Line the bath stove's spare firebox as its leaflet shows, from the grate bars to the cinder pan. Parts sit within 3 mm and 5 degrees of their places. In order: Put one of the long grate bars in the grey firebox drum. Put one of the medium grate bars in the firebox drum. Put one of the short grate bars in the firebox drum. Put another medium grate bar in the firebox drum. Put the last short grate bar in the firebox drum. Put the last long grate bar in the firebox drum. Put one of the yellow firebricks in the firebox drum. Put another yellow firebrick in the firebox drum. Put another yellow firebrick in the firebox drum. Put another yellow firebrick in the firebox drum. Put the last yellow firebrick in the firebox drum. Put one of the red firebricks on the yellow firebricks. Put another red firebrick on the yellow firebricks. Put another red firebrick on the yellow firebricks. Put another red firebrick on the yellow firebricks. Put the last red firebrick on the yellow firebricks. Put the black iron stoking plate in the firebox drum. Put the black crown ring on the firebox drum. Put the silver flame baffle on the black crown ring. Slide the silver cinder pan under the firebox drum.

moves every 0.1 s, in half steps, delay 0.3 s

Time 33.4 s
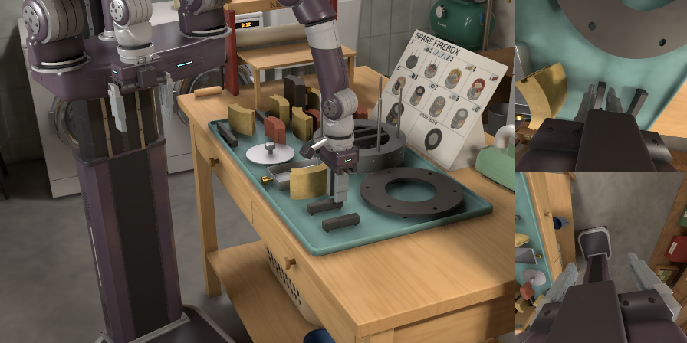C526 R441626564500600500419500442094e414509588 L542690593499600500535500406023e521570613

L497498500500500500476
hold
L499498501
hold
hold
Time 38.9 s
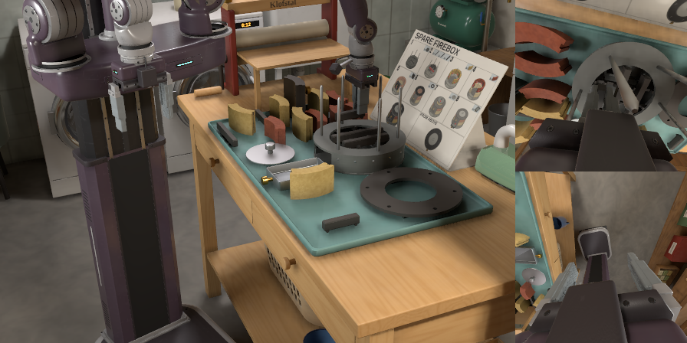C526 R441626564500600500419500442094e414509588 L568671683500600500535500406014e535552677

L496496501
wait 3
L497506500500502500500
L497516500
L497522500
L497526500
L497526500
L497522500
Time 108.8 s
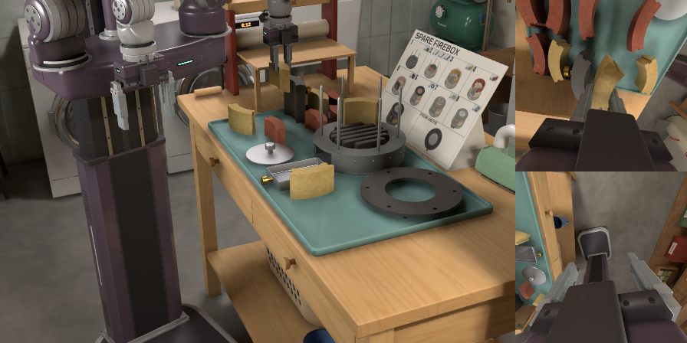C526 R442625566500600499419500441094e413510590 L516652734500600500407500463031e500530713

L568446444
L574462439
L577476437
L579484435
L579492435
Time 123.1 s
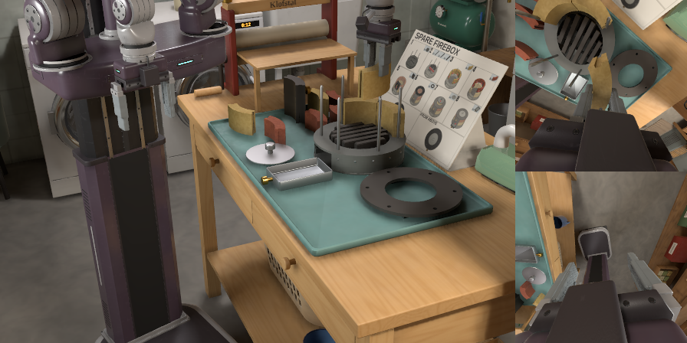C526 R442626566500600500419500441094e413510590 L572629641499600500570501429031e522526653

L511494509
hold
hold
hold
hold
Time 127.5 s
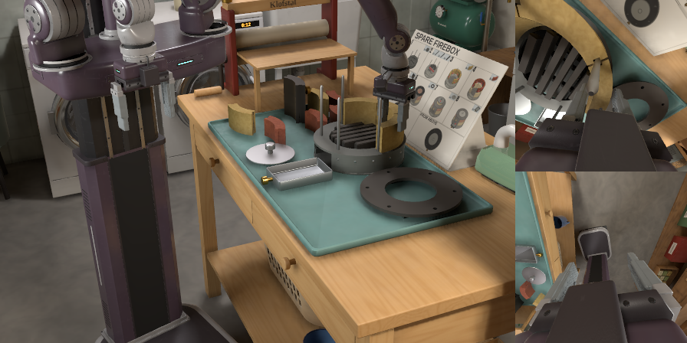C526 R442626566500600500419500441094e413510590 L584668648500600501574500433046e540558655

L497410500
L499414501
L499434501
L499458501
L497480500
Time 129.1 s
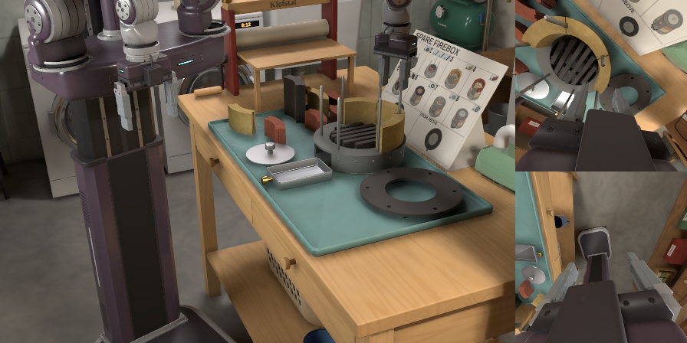C526 R445625565500600499422500438094e414510589 L583642653500600500577500436046e532539658

hold
hold
hold
hold
hold
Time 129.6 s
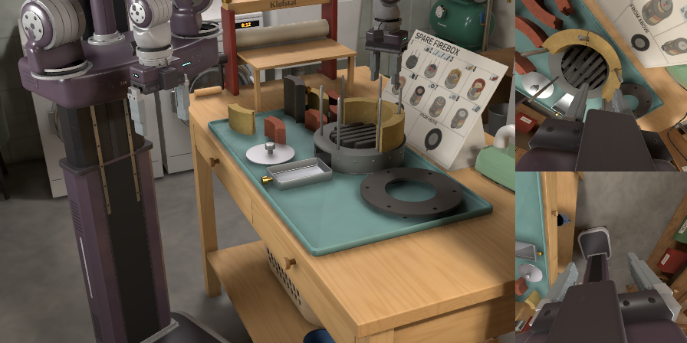C526 R451626561500600500428500430094e419510582 L580642662500600501582500443046e528539664

hold
L486496504500502500500
L471498517500506500500
L449498532500514500500
L428496541500522500500
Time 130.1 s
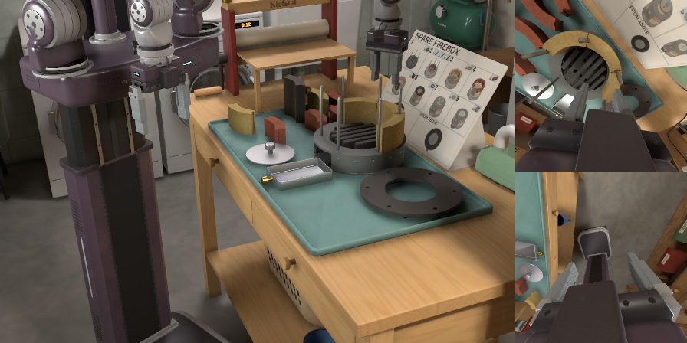C526 R451626561500600500428500431094e419510582 L580642663500600501582500443046e528539664

L415496545500528500500
L407496548500534500500
L406496551501540502500
L406496551501544502500
L405498552501548502500
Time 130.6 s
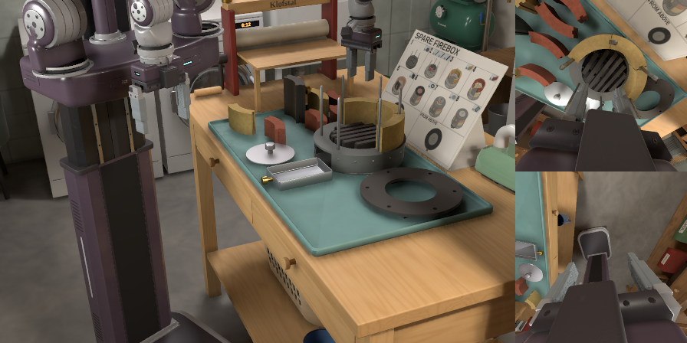C526 R451626562500600500428500430094e419510582 L563642673501600500570500429046e521531669

L406498553501552502500
L405498552501552502500
L405498552501554502500
L405498552501556502500
L405500552501556502500
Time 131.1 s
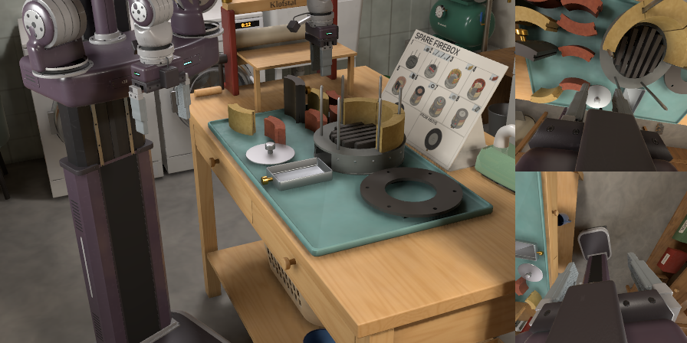C526 R451626562500600500428500430094e419510582 L538642687501600500532500405046e510523678

L405506552501556502500
L407510552501554502500
L406516551501552502500
L409520551501552502500
L410530548504550502500
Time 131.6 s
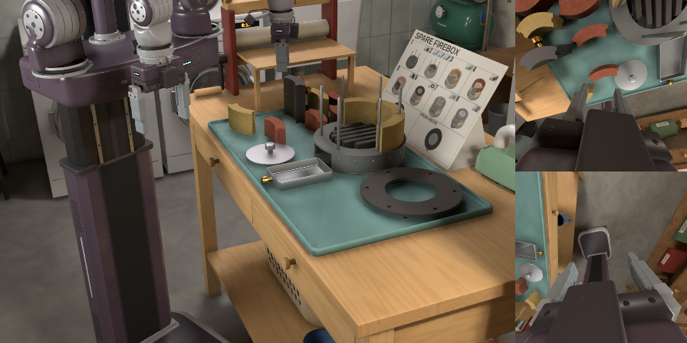C526 R451626562500600500428500431094e419510582 L513643701501600499480500402046e497520689

L411540547504546502500
L421554541501542502500e464548579
L435564539500538500500e462560573
L453570534502532499500e469570562
L469574518503526501500
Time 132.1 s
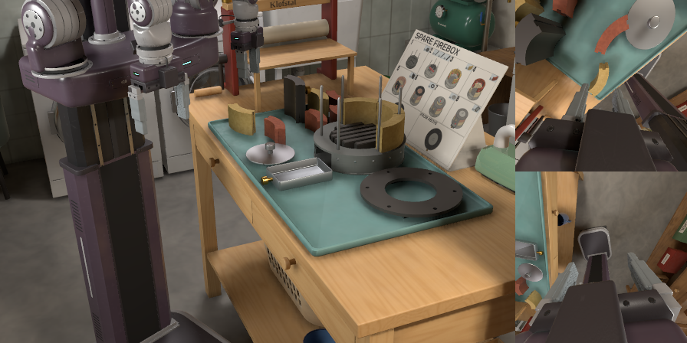C526 R451626561500600500428500431094e419510582 L489653714500600500438500421046e486525706

L486558507503516501500
L494536502503508501500
L499516498
hold
hold
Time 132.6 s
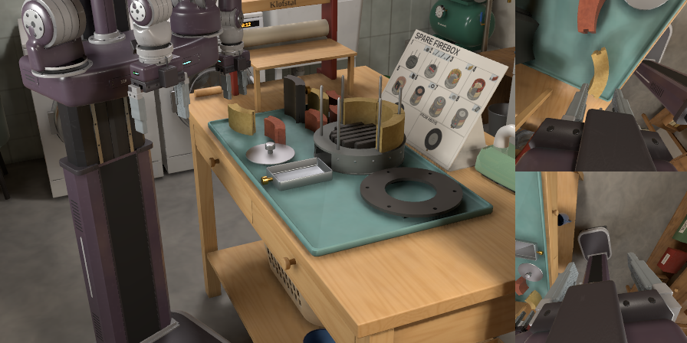C526 R451625562500600500428500431094e419510582 L480670721501600499421500439046e480543723

hold
hold
hold
L499500498
hold
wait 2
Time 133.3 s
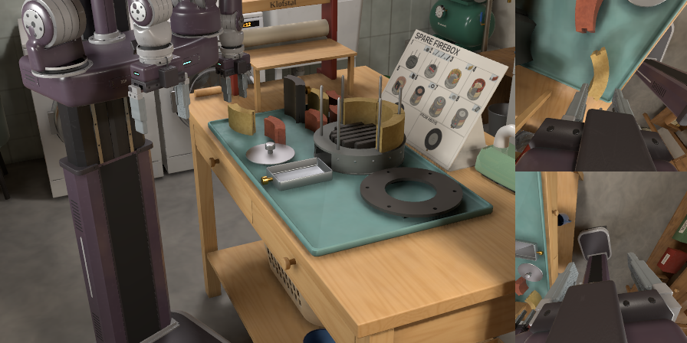C526 R451626562500600500428500430094e419510582 L480672721500600500421500439046e480545724

L504508495
L507522493
L507536493
L507542493
L504538495500502500500
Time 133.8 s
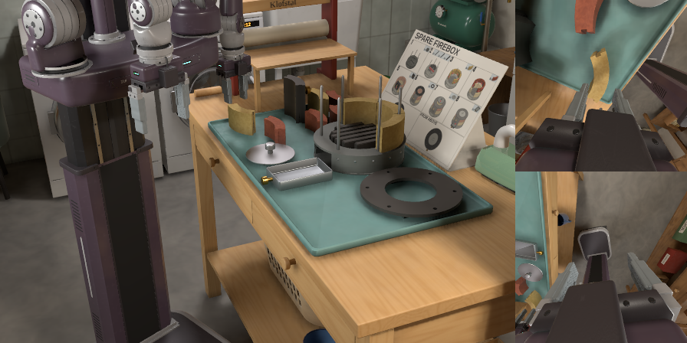C526 R451626562500600500428500430094e419510582 L480673720500600500421500439046e481546724

L501526497
L499512498
hold
hold
hold
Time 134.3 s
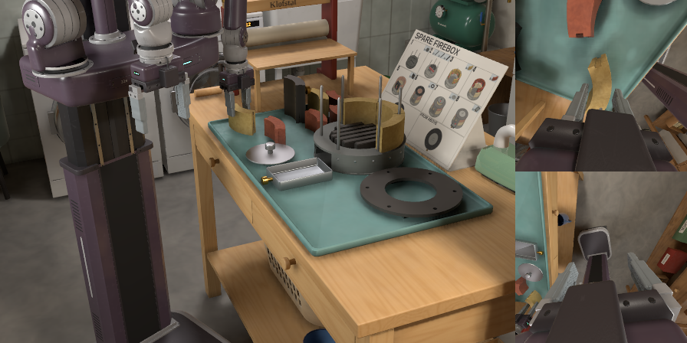C526 R451625562500600500428500430094e419510582 L482683719500600500420500440046e484556727

L499498498500500500460
L499498498500500500460
L498500497500500500469
hold
hold
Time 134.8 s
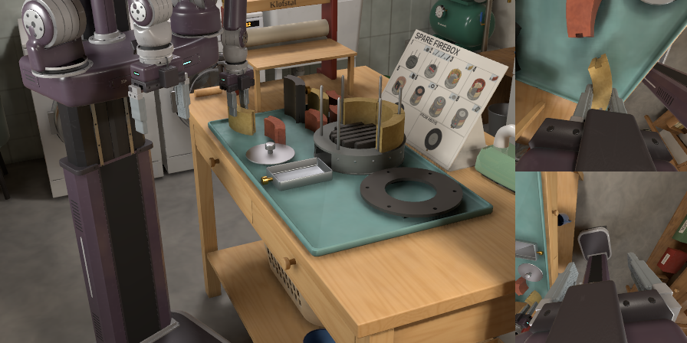C526 R451626562500600500428500430094e419510582 L482683719500600500420500440031e484557727

hold
L499490498
L499476498
L500454500
L499436498500498500500
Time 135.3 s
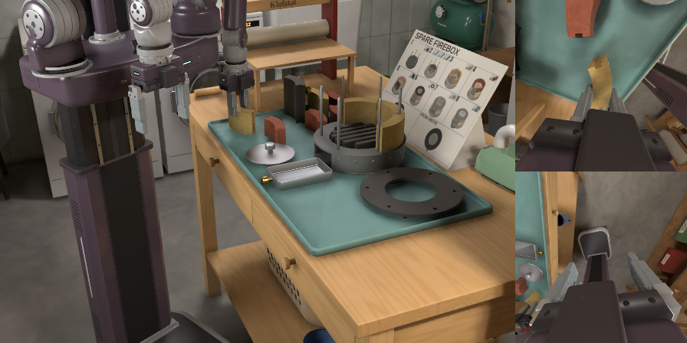C526 R451626562500600500428500430094e419510582 L482683719500600500420500440031e484557727

L499430498
L502432499500496500500
L502450496500496500500
L501470497
L499486498500498500500
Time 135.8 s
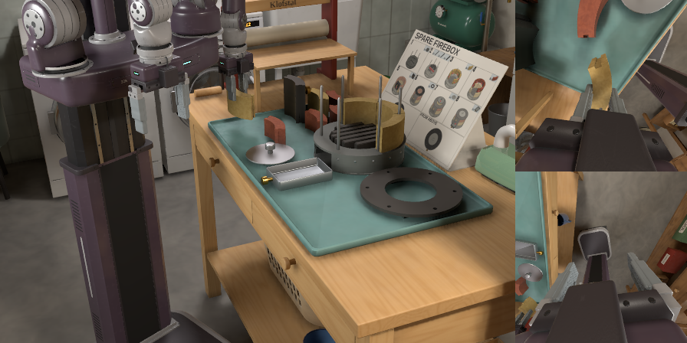C526 R451626562500600500428500431094e419510582 L482669719500600500421500439031e482544722

L500492500
hold
hold
L499484498
L501466497500498500500
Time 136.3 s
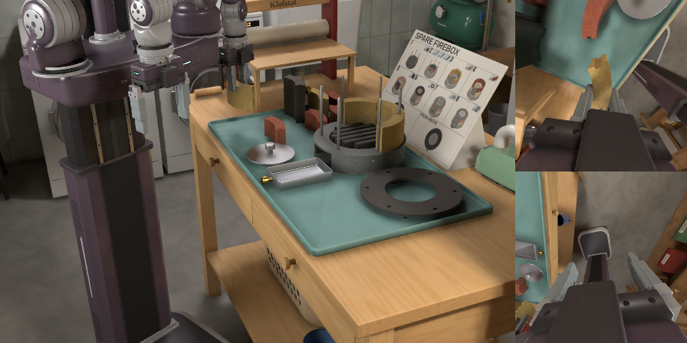C526 R451625562500600500428500430094e419510582 L482663719500600500422500437031e481537718

L504442495500494500500
Re498500501 L511422488500492500500e496430455
L524412479500490500500
L538412470500488500500
L553422460500486500500
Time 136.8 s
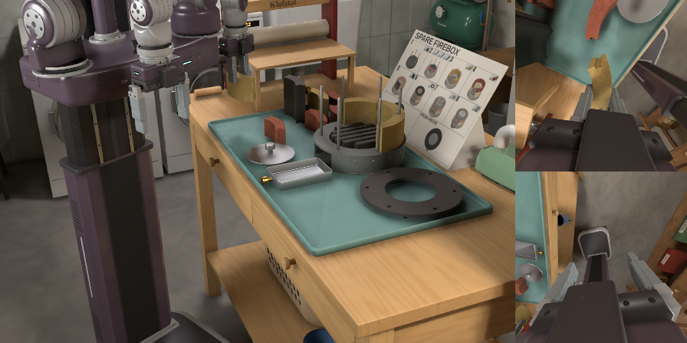C526 R451626562500600500428500431094e419510582 L483654718500600500424500435031e481530714

L565434449500484500500
L572450442499484498500
L575464436499482498500
L578476433497480499500
L579484431496480498500
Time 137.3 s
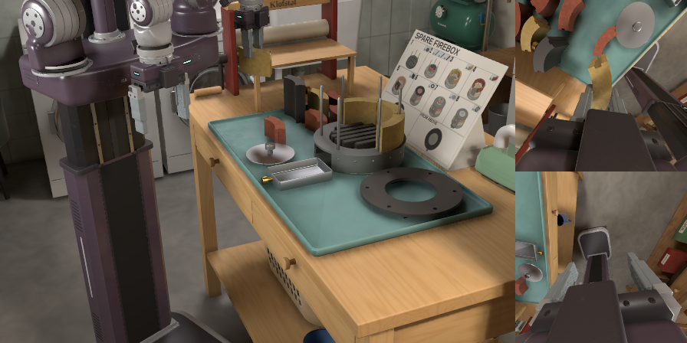C526 R451626562500600500428500430094e419510582 L497634708499600501433500425031e482512693

L578492429498480497500
L576494427499480498500
L575496426499480498500
L574496424498480497500
L571496423498482497500
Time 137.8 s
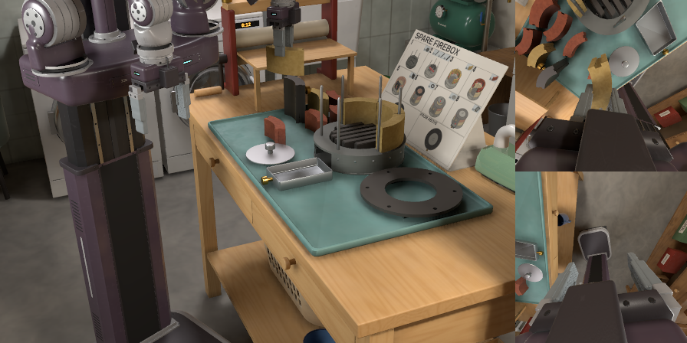C526 R451626562500600499428500430094e419510582 L518630689499600500449500414031e490509679

L570496422498482497500
L569496420499482498500
L568496418499484498500
L566496419498486497500
L564498419498486497500
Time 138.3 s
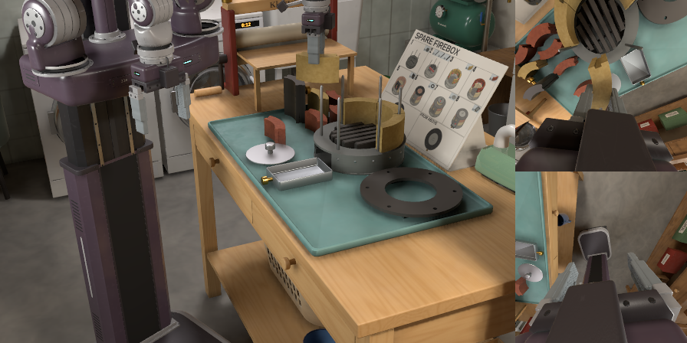C526 R451626561500600500428500430094e419510582 L538630668500600500465500406031e501513668

L559496422499488498500
L552496429499490498500
L538496448
L522496468499496498500
L509494484
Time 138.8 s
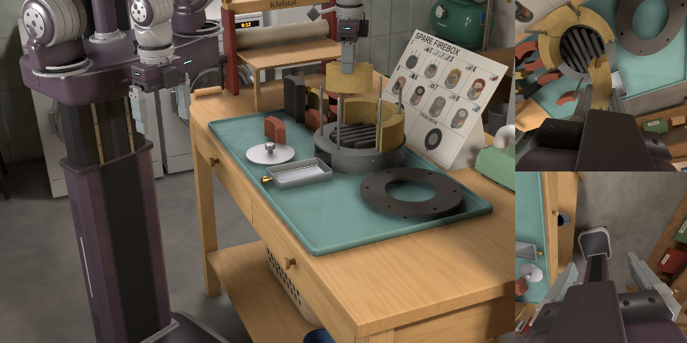C526 R452626561500600500428500430094e419510582 L556630647500600500477500403031e511519656

hold
hold
hold
L497496499
hold
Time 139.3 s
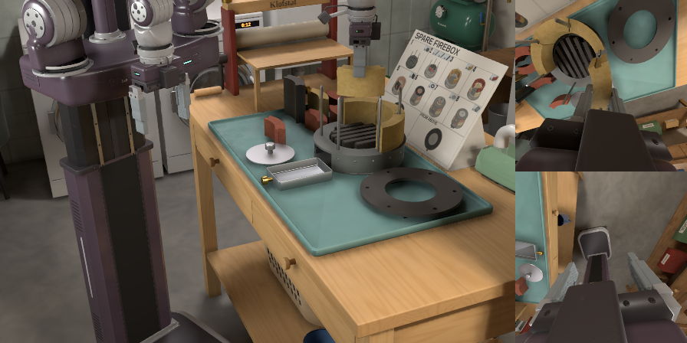C526 R451626561500600500428500430094e419510582 L560629641500600499480500402031e514522652

L496496501
hold
hold
L496494501
hold
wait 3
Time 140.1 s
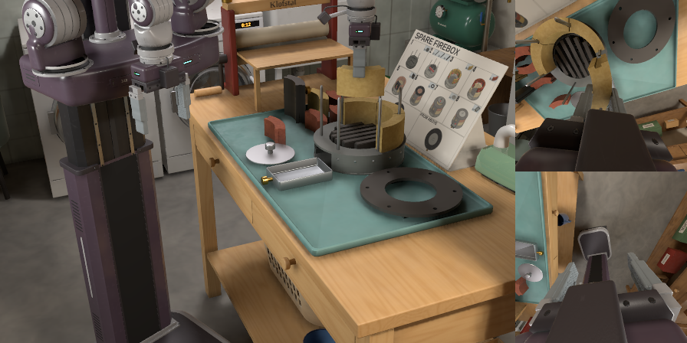C526 R451626561500600500428500430094e419510582 L560630641500600499480500402031e514522652

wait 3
L496494501
hold
L496494501
hold
hold
L496502501
L494508499
L494512499
L496514498
L497516499
L496518501
L496534501499500498500
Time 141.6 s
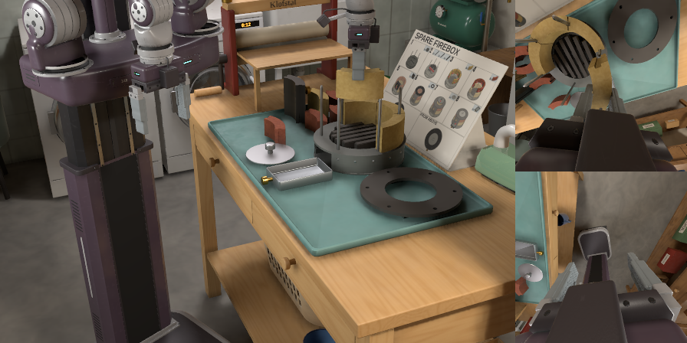C526 R451626561500600500428500430094e419510582 L560632641500600499480500402031e515523652

L496554501
L496570501
L497576499
L497578499
L496576501
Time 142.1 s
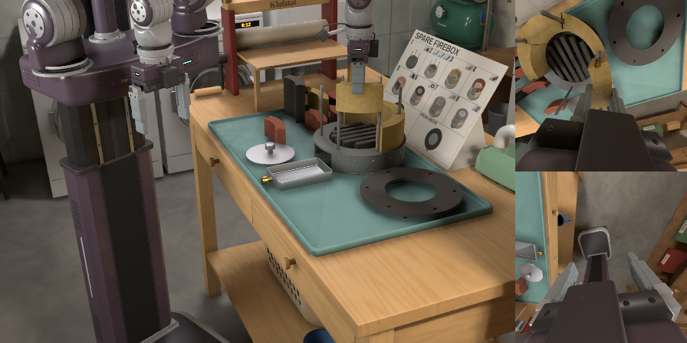C526 R451626561500600500428500430094e419510582 L560642641501600499480499402031e519529651

L494562502
L493546500
L494528499
L496514501
L496504501
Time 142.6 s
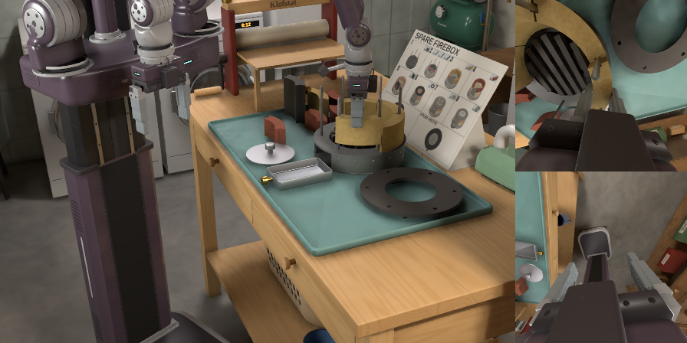C526 R452626561500600500428500430094e419510582 L560664641501600499480499402031e528545649

hold
hold
L496498501500500500515
hold
hold
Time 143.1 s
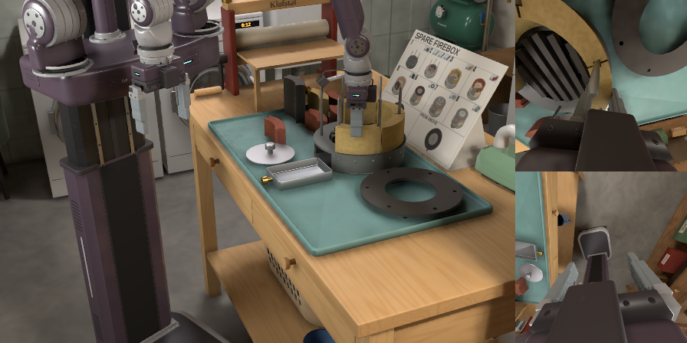C526 R451626561500600500428500430094e419510582 L560669641501600499480499402031e530549649

hold
hold
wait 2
L497484499
L498464501500498500500
L498438511500490500500
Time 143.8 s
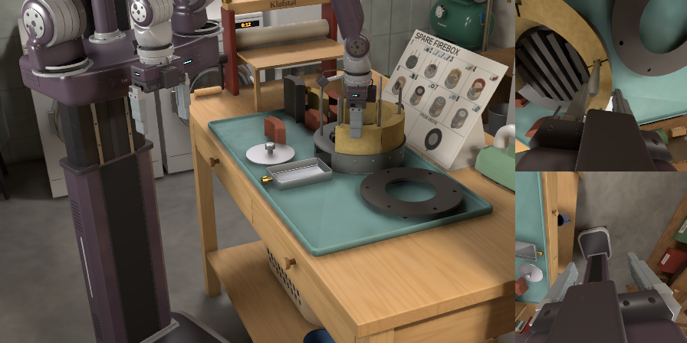C526 R451626561500600500428500430094e419510582 L560669641501600499480499402046e530549649

L495420525500480500500
L492418549500470500500
L488426573501462502500
L487444593501454502500
L484460602501448502500
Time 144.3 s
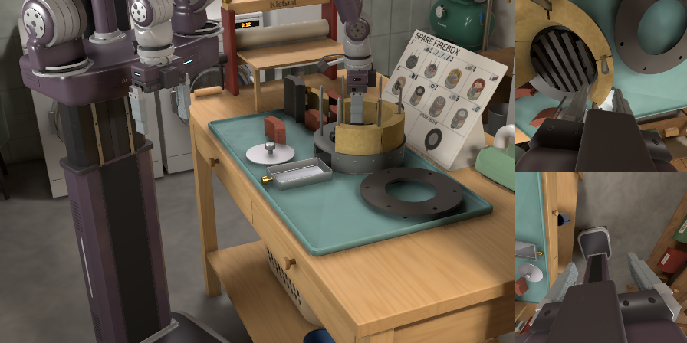C526 R451626561500600500428500430094e419510582 L560657643501600499487499401046e526539651

L483472608501444502500
L484480609501440502500
L482486610501438502500
L481492609503436501500
L482496610503436501500
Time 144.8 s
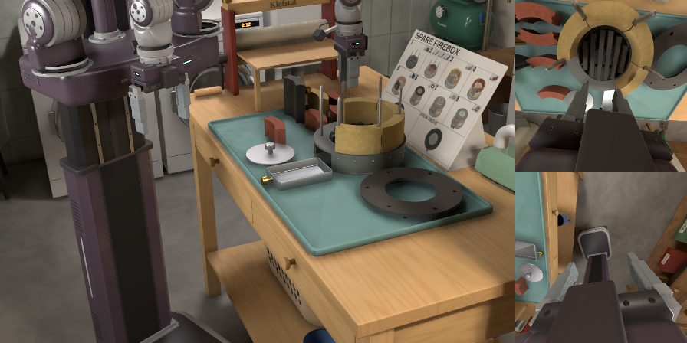C526 R451626561500600500428500431094e419510582 L556643668501600499531499405046e519528667

L482500610503436501500
L481504612501436502500
L482506610501436502500
L482512610503438501500
L483520608503444501500
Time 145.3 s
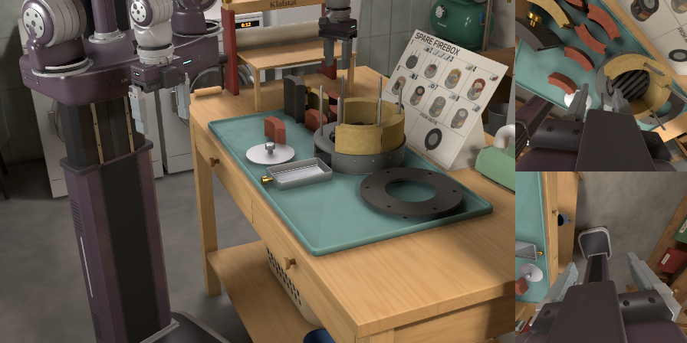C526 R451626562500600500428500431094e419510582 L553642698500600499579499439046e515528685

L482530606503448501500
L483540600503452501500
L487556581503460501500
L490566560502468499500
L493556533502480499500
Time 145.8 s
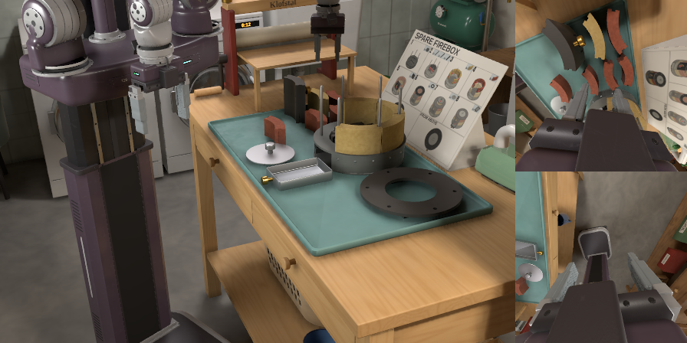C526 R451626562500600500428500431094e419510582 L549647727500600499599500490046e513536703

L497538514503488498500
L498518504
hold
hold
hold
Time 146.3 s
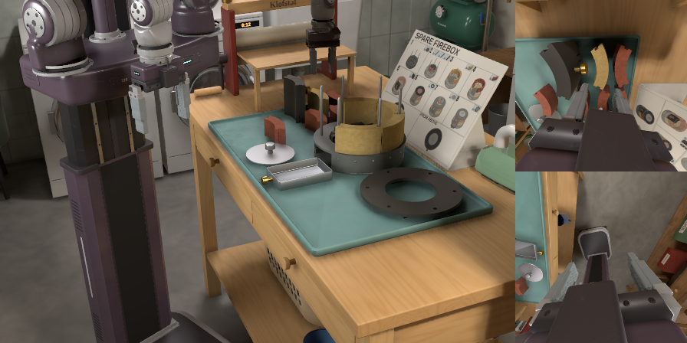C526 R451625562500600500428500430094e419510582 L547661741500600499599500515046e514550713

hold
hold
L499498498
L501498497
hold
hold
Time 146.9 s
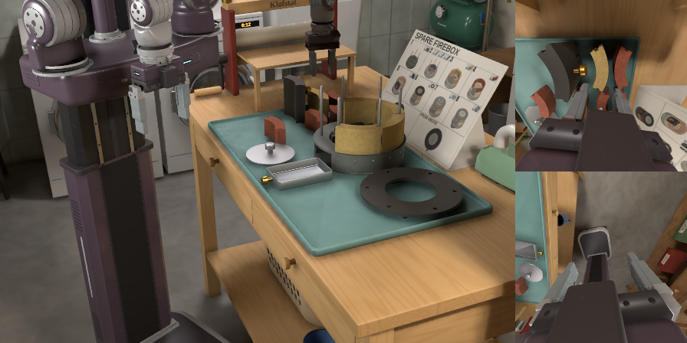C526 R451626562500600500428500430094e419510582 L547662741500600500599500516046e514550713

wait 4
L498510497500500500491
L497524495
L498540497
L498550497
L499552498500498500500
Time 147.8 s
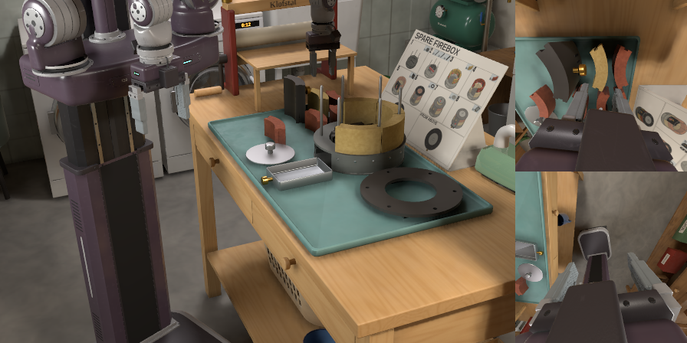C526 R451626562500600500428500430094e419510582 L547663741500600500599500516044e515551713

L497546499
L497538499
L497530499
L499524498
L498520497
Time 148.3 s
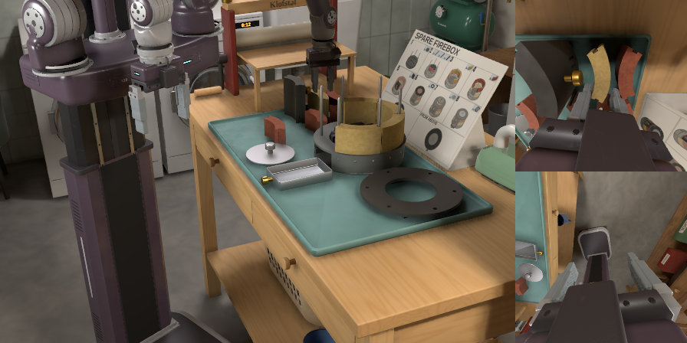C526 R451626562500600500428500430094e419510582 L547676741499600499599501517037e517562715

L499512498
hold
hold
L497496499
hold
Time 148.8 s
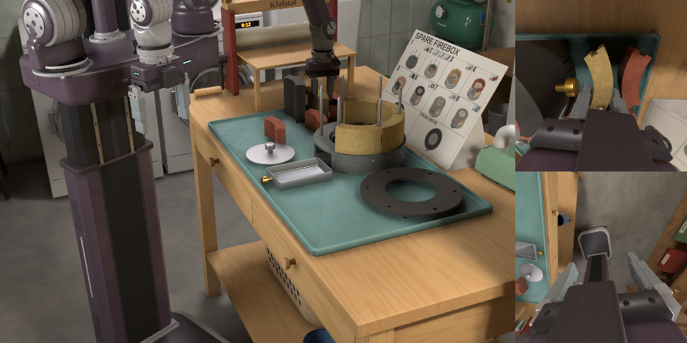C526 R451626562500600500428500431094e419510582 L547683741500600500599501517037e518568716

hold
L499498498500500500463
hold
L497498499
hold
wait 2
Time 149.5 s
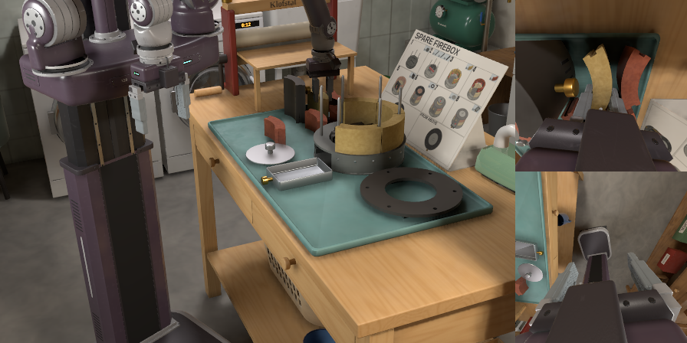C526 R451626562500600500428500430094e419510582 L547683741500600500599500517031e518568716

L497488499
L497474499
L500450500502502499500
L499432498500506500500
L499428498501522502500
L499436498501536502500
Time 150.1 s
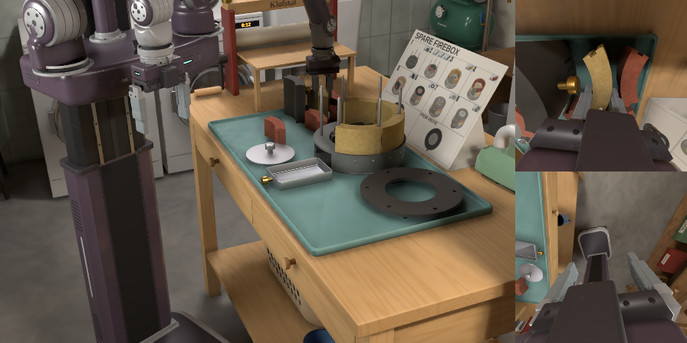C526 R451626562500600500428500430094e419510582 L547679741500600499599500517032e518566716

L499452498500534500500
L500470500500524500500
L498484501
hold
hold
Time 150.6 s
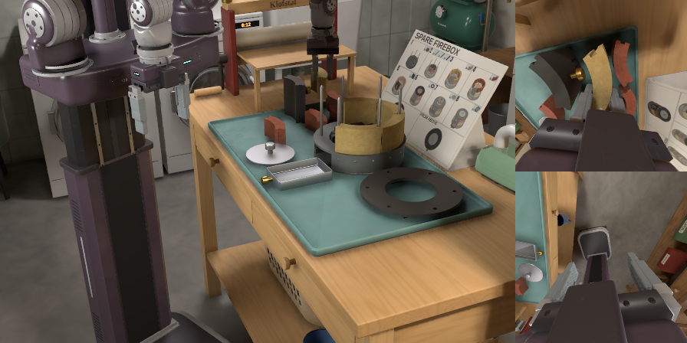C526 R451626562500600500428500430094e419510582 L547664740500600500600500493032e515553713

hold
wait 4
L497482499
L497464499502504499500
L498440497502514499500
L497424495500528500500
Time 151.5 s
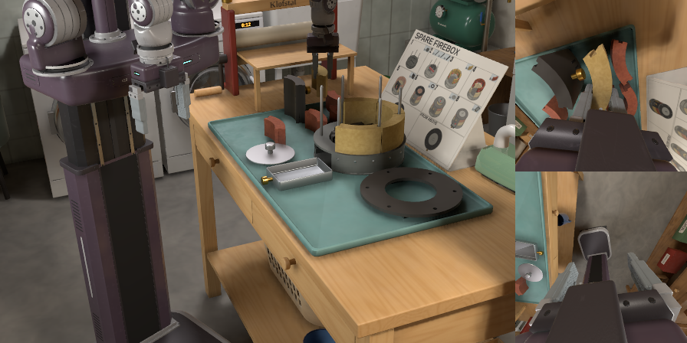C526 R451626562500600500428500430094e419510582 L547664740499600500600501491032e515552713

L497422492501552502500
L499428488501572502500
L499438481499582503500
L499448477499582503500
L499454474500582500500
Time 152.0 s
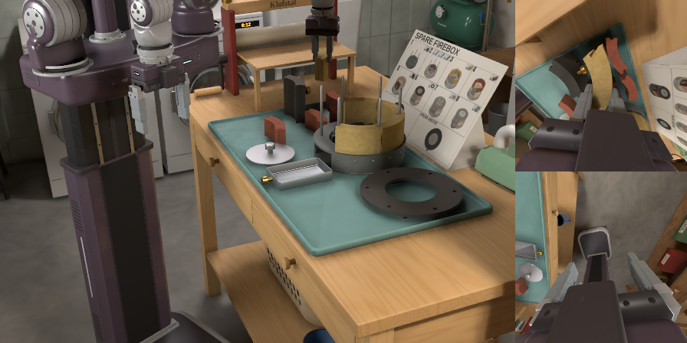C526 R451626562500600500428500431094e419510582 L547649740500600501595500468032e511540709

L499460469500582500500
L499466467500582500500
L500472464500582500500
L500476464501582502500
L499480462501580502500
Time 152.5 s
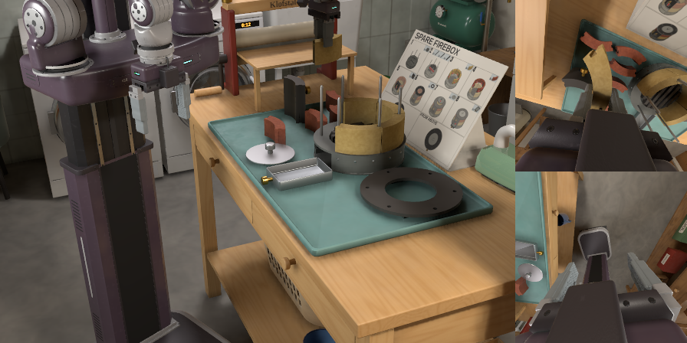C526 R451626562500600500428500430094e419510582 L547636733500600501545501410032e508530702

L499484462500580500500
L501486461500582500500
L499488460500582500500
L498490458500580500500
L499492460499580498500
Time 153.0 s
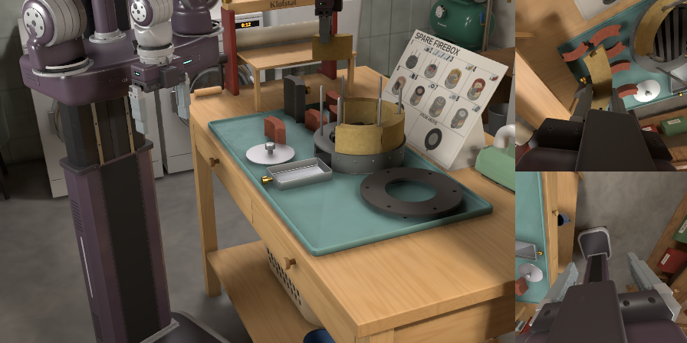C526 R451626562500600500428500430094e419510582 L547631723499600501468501405032e507524696

L499494460500580500500
L499494460500580500500
L500496457497580499500
L499496455497580499500
L498494453500582500500
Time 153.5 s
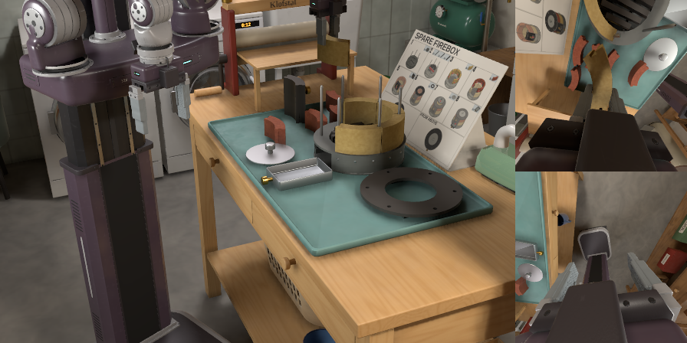C526 R451626562500600500428500430094e419510582 L548629712500600502410501456032e506521689

L498496451500582500500
L499496445499580498500
L500494442499576498500
L500494442498568501500
L499496452498548501500
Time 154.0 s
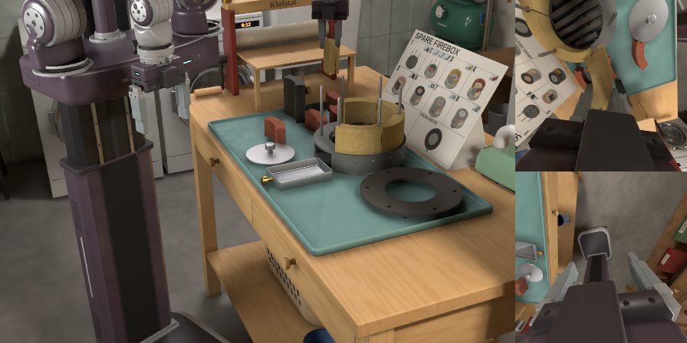C526 R451626562500600500428500430094e419510582 L548629700500600501405500532032e507519683

L498496468497528499500
L497496485497514499500
hold
L496494501500500500500
hold
